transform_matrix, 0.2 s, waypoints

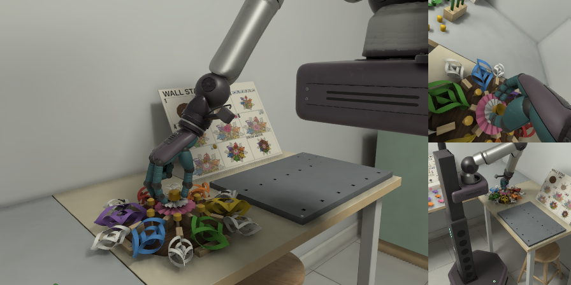R 413 206 63, -1 -1 -100, 20 98 -1, 33, tips 15 23 124, 24 71 125, 6 71 125, -10 40 66, -21 39 59. Base. Camera -163 572 339, 75 -62 -24, -65 -76 -3
matrix: -0.981 0.196 -0.014 0.413 0.196 0.981 -0.011 0.206 0.011 -0.013 -1.000 0.063; gripper: 0.033; thumb: 0.015 0.023 0.124; index: 0.024 0.071 0.125; middle: 0.006 0.071 0.125; ring: -0.010 0.040 0.066; little: -0.021 0.039 0.059
base: 0.000 0.000 0.000

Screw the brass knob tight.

matrix: -0.897 -0.441 0.005 0.420 -0.441 0.897 -0.003 0.199 -0.003 -0.005 -1.000 0.066; thumb: 0.016 0.022 0.124; ring: -0.010 0.041 0.066
